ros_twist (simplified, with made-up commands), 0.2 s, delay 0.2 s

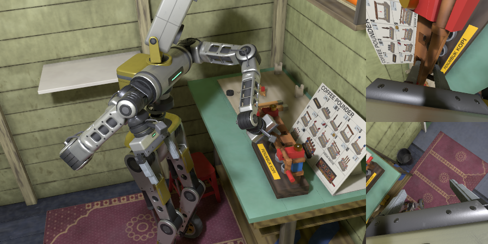R 336 -471 422, 42 0 -91, 0 -100 0, 110. L 497 74 206, 30 65 -69, -60 -44 -67, 34. Base. Camera 837 -1175 1162, -43 71 -57, 88 47 -7

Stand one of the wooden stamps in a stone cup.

right_twist: {linear: {x: 0.000, y: 0.000, z: 0.000}, angular: {x: 0.00, y: 0.00, z: 0.00}}
right_gripper: {position: 0.110}
left_twist: {linear: {x: -0.002, y: 0.070, z: 0.100}, angular: {x: -0.06, y: 0.17, z: 0.05}}
left_gripper: {position: 0.034}
cmd_vel: {linear: {x: 0.000, y: 0.000}, angular: {z: 0.00}}
